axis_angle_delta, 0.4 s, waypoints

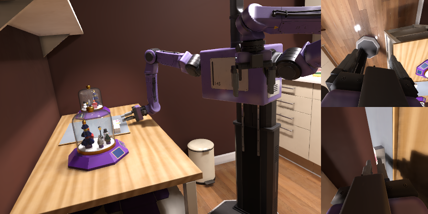R 343 -654 53, 89 -42 -17, -16 7 -98, 19. L 361 249 302, 0 0 -100, 71 -71 0, 94. Base. Camera 1022 619 459, -60 -76 -24, -77 63 -10

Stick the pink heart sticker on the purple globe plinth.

right position: 2.0 -0.9 -0.7
left position: 0.0 0.0 0.0
base: 0.0 0.0 0.0
